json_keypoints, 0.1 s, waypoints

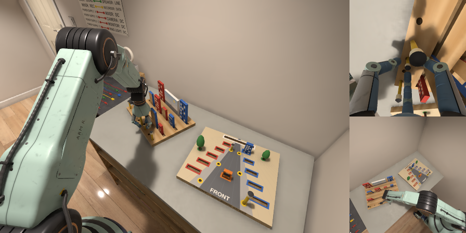R 475 310 63, -1 0 -100, 83 -56 -1, 33, tips 0 -25 147, 21 12 147, -21 12 146. Base. Camera 99 -220 683, 57 47 -67, 62 -79 -3
{"arm": {"points": [475.6, 310.2, 183.1, 452.6, 325.4, 63.3, 496.7, 295.6, 62.9], "thumb": [0.0, -25.0, 146.7], "index": [21.1, 12.4, 146.6], "middle": [-21.3, 12.0, 146.4]}, "base": [0.0, 0.0, 0.000]}

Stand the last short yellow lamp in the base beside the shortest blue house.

{"arm": {"points": [475.6, 311.3, 183.2, 459.2, 321.0, 63.3, 490.2, 300.1, 63.2], "thumb": [0.0, -15.7, 146.7], "index": [14.1, 8.2, 146.6], "middle": [-14.4, 8.5, 146.4]}, "base": [-0.5, -0.1, 0.000]}
